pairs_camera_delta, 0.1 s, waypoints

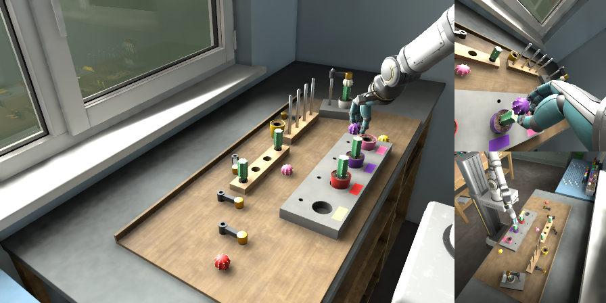R 347 -64 971, 5 86 51, -17 -50 85, 19, tips 14 23 104, 20 58 105, 5 51 103. Base. Camera 615, -5 -86 -52

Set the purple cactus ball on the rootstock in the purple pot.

position x=+1 y=+12 z=+7 grip=-15 thumb thumb_x=+2 thumb_y=+9 thumb_z=-2 index index_x=-1 index_y=-9 index_z=-2 middle middle_x=+0 middle_y=+0 middle_z=+0 | base forward=+0 left=+0 turn_left=+0.0
